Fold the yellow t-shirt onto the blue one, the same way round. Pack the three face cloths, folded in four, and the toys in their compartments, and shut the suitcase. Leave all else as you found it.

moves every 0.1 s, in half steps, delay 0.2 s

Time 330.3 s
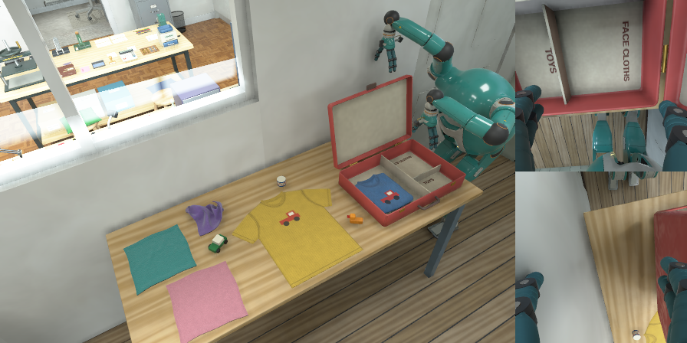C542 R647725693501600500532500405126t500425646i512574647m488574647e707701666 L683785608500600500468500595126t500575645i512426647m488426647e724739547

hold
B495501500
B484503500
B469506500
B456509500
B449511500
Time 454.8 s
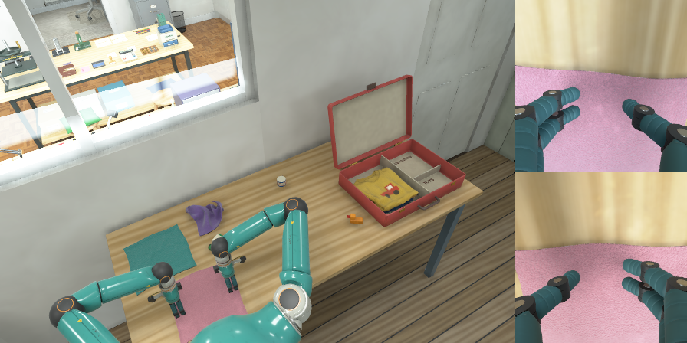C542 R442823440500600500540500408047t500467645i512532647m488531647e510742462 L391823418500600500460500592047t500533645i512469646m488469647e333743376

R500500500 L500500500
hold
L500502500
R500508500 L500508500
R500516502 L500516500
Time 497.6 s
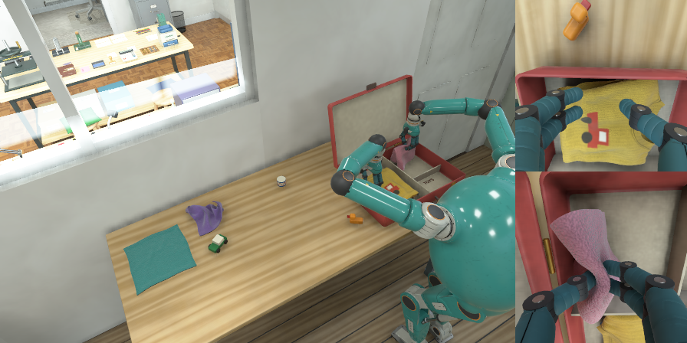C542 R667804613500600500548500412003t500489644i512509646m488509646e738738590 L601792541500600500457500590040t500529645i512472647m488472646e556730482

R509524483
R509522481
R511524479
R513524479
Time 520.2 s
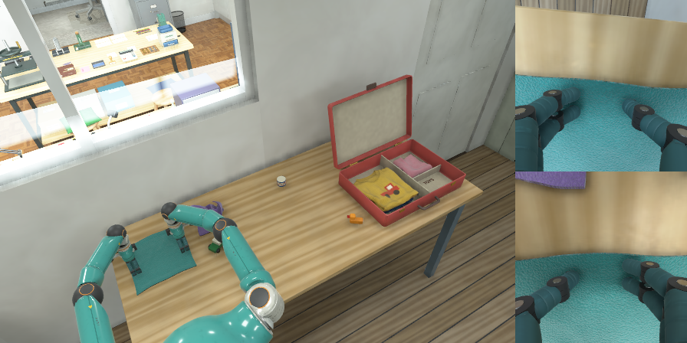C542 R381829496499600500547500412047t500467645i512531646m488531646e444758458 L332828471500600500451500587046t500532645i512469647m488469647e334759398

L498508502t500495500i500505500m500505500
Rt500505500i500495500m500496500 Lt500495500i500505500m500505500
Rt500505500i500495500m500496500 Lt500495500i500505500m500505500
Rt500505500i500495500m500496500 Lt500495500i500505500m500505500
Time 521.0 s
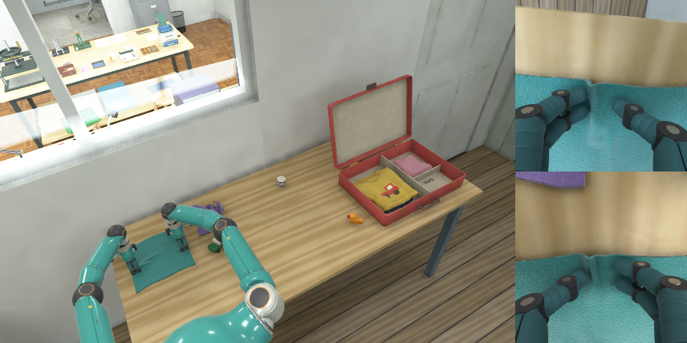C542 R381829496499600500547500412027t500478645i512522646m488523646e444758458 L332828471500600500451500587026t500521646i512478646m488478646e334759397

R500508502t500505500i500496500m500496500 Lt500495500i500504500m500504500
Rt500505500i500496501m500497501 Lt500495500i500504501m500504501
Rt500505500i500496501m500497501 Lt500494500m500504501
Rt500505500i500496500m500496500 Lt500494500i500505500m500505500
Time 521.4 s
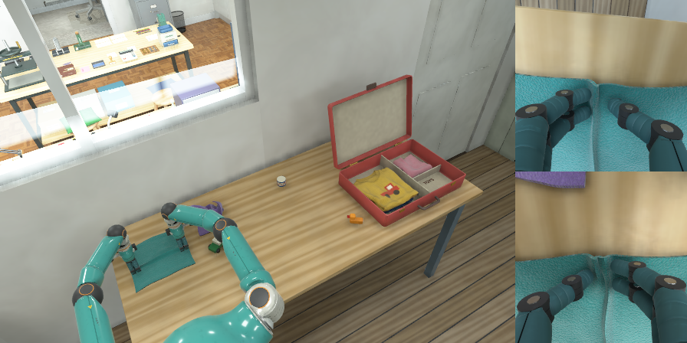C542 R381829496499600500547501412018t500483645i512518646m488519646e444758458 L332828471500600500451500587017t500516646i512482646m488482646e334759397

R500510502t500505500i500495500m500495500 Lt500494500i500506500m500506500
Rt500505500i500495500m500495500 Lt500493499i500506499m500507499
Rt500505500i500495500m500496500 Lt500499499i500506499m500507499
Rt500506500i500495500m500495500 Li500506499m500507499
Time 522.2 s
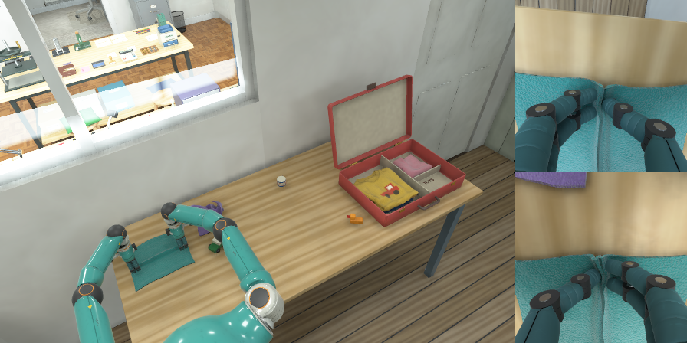C542 R381829496499600500547501412005t500491647i512512648m488513647e444758458 L333828471500600500451500587005t500511646i512489647m488488647e334759397

Rt500503499i500498499m500498499 Lt500489495i500509496m500509497
Rt500514494i500490496m500490495 Lt500477488i500517491m500518492
Rt500524487i500481492m500482491 Lt500470481i500523486m500524488
Rt500531481i500476488m500475487 L498508500t500471482
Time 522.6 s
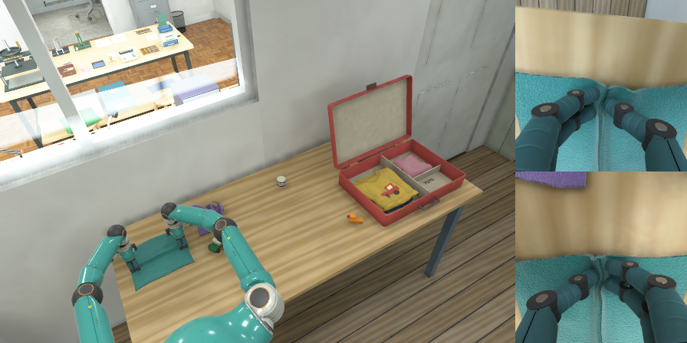C542 R381829496499600500547501412005t500489646i512512647m488510647e444758458 L332828471500600500451500587003t500510645i512492647m488489646e334759397

Li500522488
Rt500529481
L500508500
R502510500
L498510498
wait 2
L498508500
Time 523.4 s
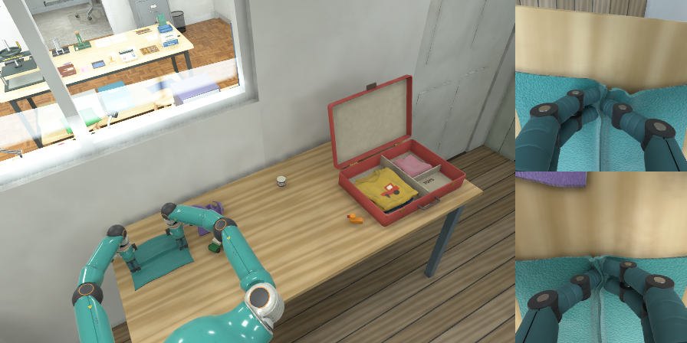C542 R381829496499600500547501412001t500491645i512509646m488509646e444758458 L332828471500600501451500587001t500509645i512492646m488490646e334759397

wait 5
R502508502
hold
hold
R504490498500498498500m500476488 L500492496
R506470494 L501476492500502500500
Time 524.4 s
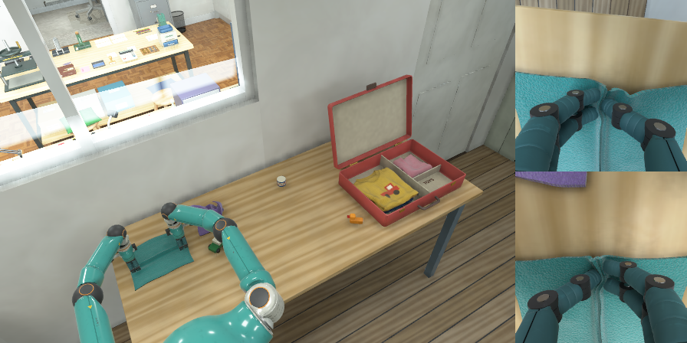C542 R381829497499600500547501412001t500491645i512509646m488509646e444758458 L332828471500600500451500587001t500509645i512492646m488490646e334759397

R505456492500500498500 L503466490
R507454490500500498500 L505462488
R509458487 L507462486498500500500
R509462483 L509462483
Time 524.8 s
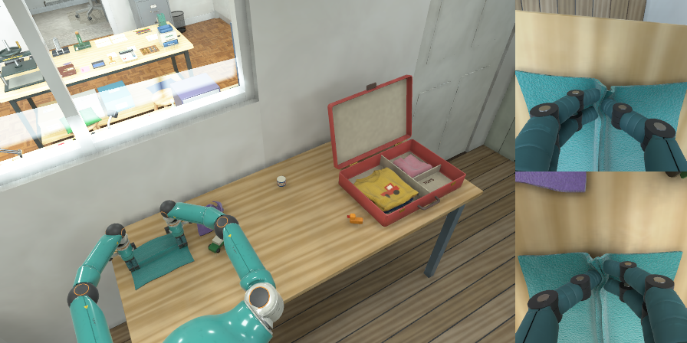C542 R381824495500600500548500412001t500491645i512509646m488509646e446755459 L333824470500600501452500588000t500509645i512492646m488490646e331756396

R513464479 L511462479
R512462475 L514462475
R514464473 L514464473
R514466473 L514464473
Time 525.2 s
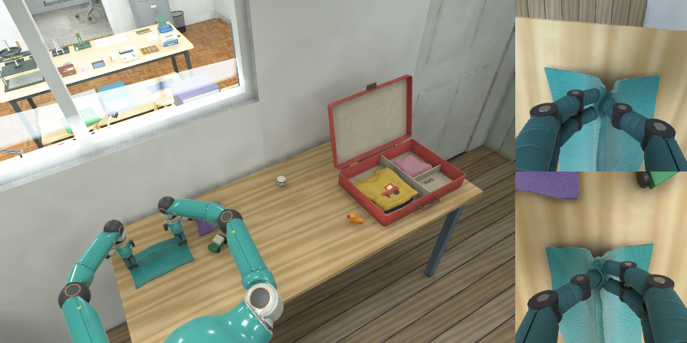C542 R383815492500600500548500412001t500491645i512509646m488509646e451748460 L335815466500600500452500588000t500509645i512492646m488490646e328750392

R514468473 L514468471
R516470471 L516470471
R516472469 L516472471
R516474469 L516474471
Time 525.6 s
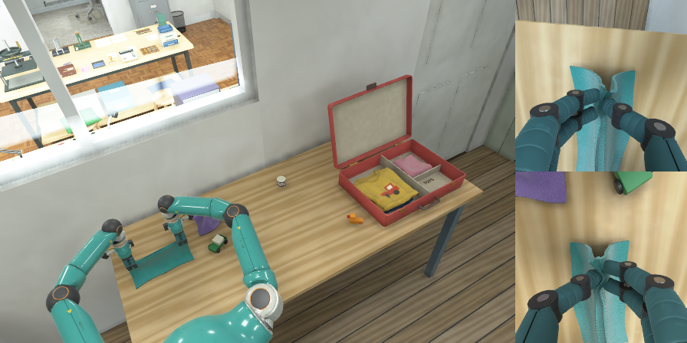C542 R387806485500600501548500412001t500491645i512509646m488509646e459742461 L339806459500600500452500588000t500509645i512492646m488490646e322743386

R516474469 L516474469
R518476467 L518476467
R520478465e524476498 L520478465e486476477
R520478465 L520478465
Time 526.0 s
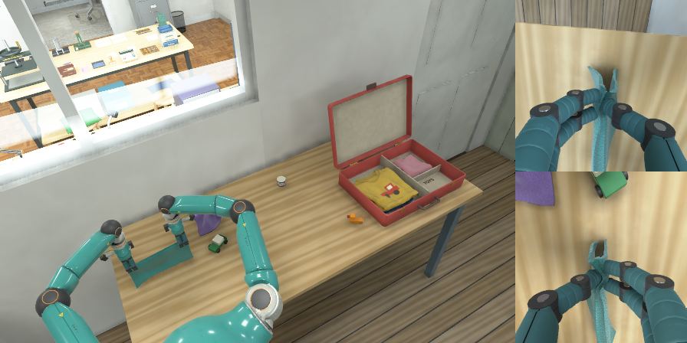C542 R390801479500600501548500412001t500491645i512509646m488509646e463738462 L342801453500600500452500588000t500509645i512492646m488490646e319740383

R520480465 L520480463
R520488465 L518486463
R513490477 L511490479
L504496494
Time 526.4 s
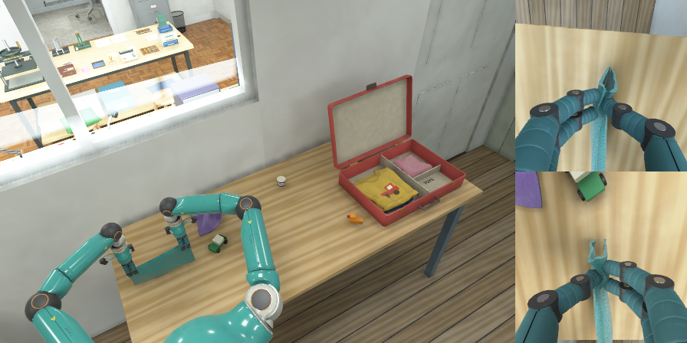C542 R395796471501600501548500412001t500491645i512509646m488509646e469734461 L347796445500600500452500588000t500509645i512492646m488490646e316735378

hold
hold
hold
hold
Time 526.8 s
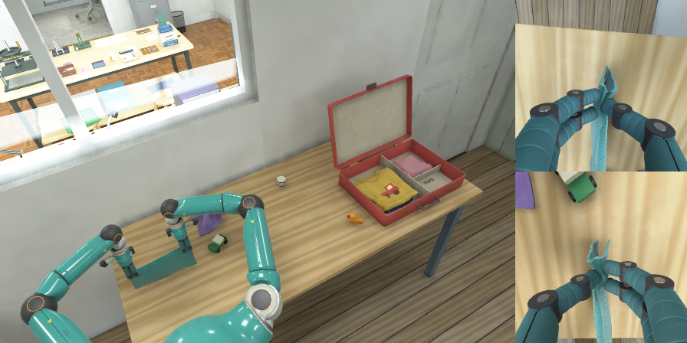C542 R396795468501600500548500412001t500491645i512509646m488509646e471733461 L348795443500600500452500588000t500509645i512492646m488490646e316734376

hold
hold
hold
hold
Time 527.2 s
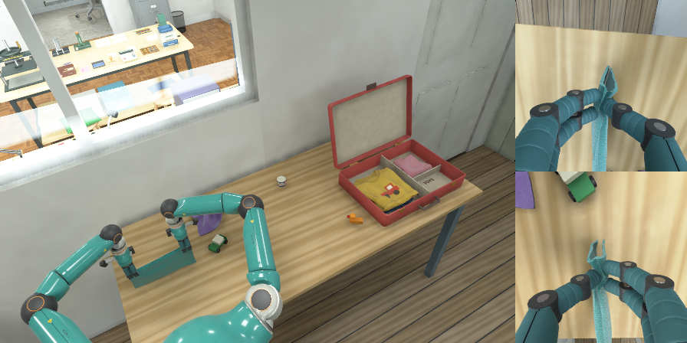C542 R396795468501600500548500412001t500491645i512509646m488509646e471733461 L348795443500600500452500588000t500509645i512492646m488490646e316734376

hold
hold
hold
hold
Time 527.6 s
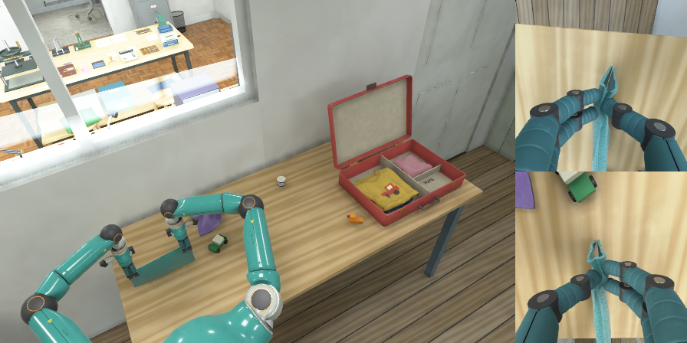C542 R396795468501600500548500412001t500491645i512509646m488509646e471733461 L348795443500600500452500588000t500509645i512492646m488490646e316734376

R502514494498500500500 L504516496
R505530490 L507530490
R507534488 L509536485502500498500
R507532484500498502500 L509532485
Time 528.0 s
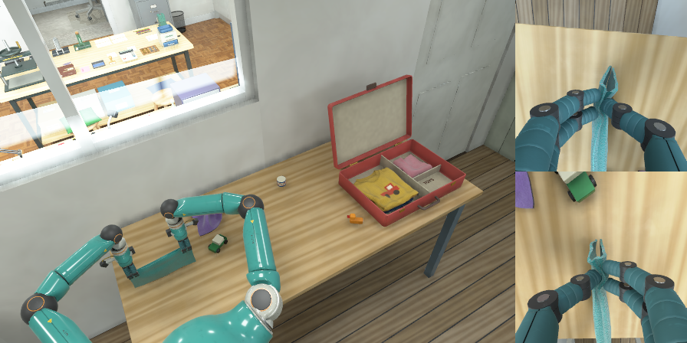C542 R396796468501600500548499412001t500491645i512509646m488509646e471733462 L348796442500600500452500588000t500509645i512492646m488490646e315735376

R509532481 L509530483
R511530481 L509528481
R513528479 L511528479
R513528477 L513528479
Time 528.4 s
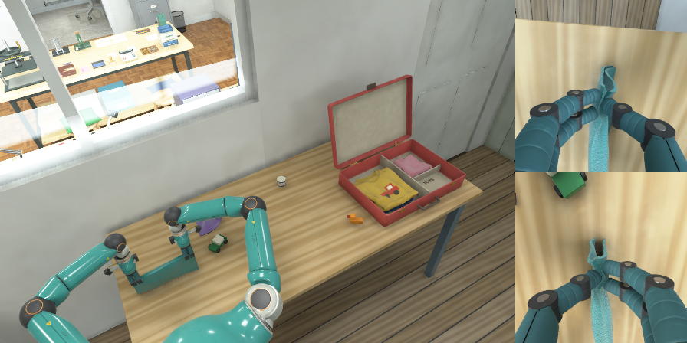C542 R398803464500600500549500413001t500491645i512509646m488509646e473736463 L350803439501600500452500588000t500509645i512492646m488490646e313738374

R513528477 L513528477
R513528477 L512528475
R512526475 L512526475
R512524475 L512524475
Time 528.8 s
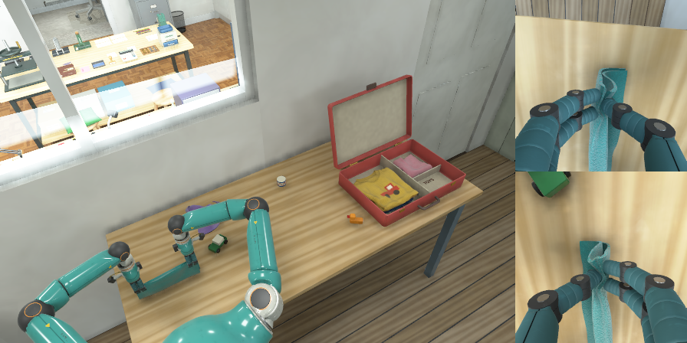C542 R401809459500600500549500413001t500491645i512509646m488509646e475738463 L353810434500600500452500588000t500509645i512492646m488490646e312740373

R514524475e504498500 L514524475
R514524475e504500500 L514524475e496502494
R514524475 L514524475e498500496
R514524475 L514522475
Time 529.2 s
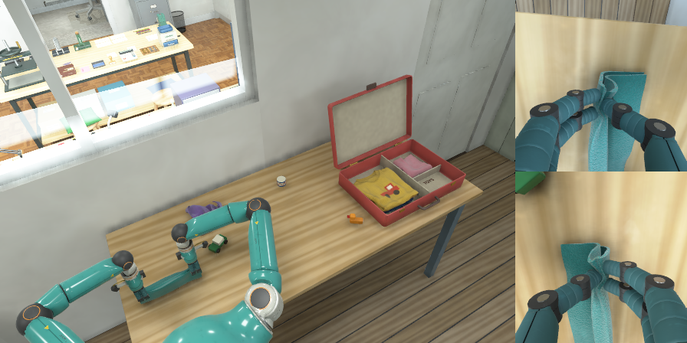C542 R405816453500600500549500413001t500491645i512509646m488509646e477740464 L356816428500600500452500588000t500509645i512492646m488490646e310742371

R514524475 L514524473
R512522473 L514522475
R514522473 L514522473
R514520473 L514522471
